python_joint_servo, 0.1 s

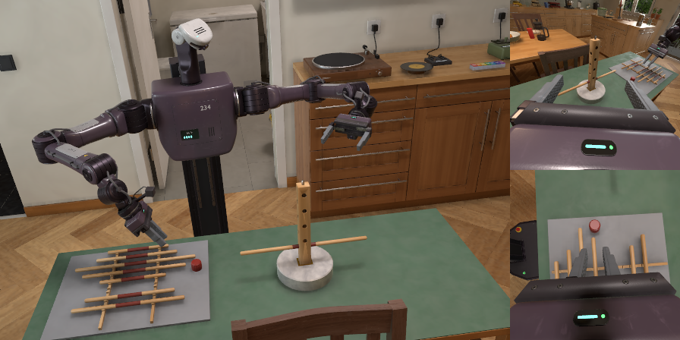R joints 88 62 -86 103 -64 18 -130, 508 -170 891, 11 53 -84, 99 -9 7, 26. L joints 109 120 -93 111 -41 49 -112, 430 427 1080, 70 -68 -23, -69 -72 0, 110. Torso joints 629. Base. Camera 1688 -64 1732, -87 14 -48, 20 98 -7
right.servo_j([1.533, 1.074, -1.509, 1.799, -1.122, 0.321, -2.267])
right.gripper.move(0.026)
left.servo_j([1.896, 2.092, -1.625, 1.934, -0.709, 0.852, -1.953])
left.gripper.move(0.110)
torso.move(0.629)
base.move(0.000, 0.000, 0.000)

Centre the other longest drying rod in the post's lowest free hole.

right.servo_j([1.566, 1.196, -1.549, 1.784, -1.187, 0.401, -2.389])
left.servo_j([1.896, 2.091, -1.623, 1.934, -0.710, 0.852, -1.952])
